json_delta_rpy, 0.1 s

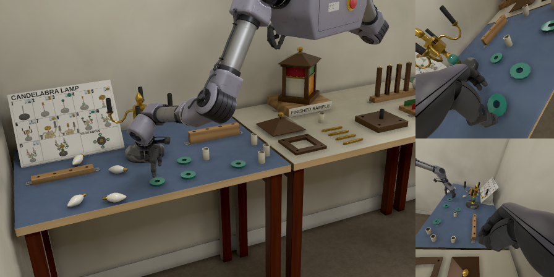R 395 -255 376, -21 25 -94, 66 75 5, 0, tips 15 41 124, 21 51 125, 5 49 125, -12 41 60, -27 39 55. L 363 420 63, 0 0 -100, -74 67 0, 66, tips 15 -6 125, 24 -87 125, 5 -87 125, -11 -40 66, -27 -38 60. Base. Camera -943 1234 831, 71 -58 -40, -65 -76 -5

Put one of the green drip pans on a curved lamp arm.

{"left": {"position": {"x": -0.1, "y": 0.2, "z": -10.9}}}
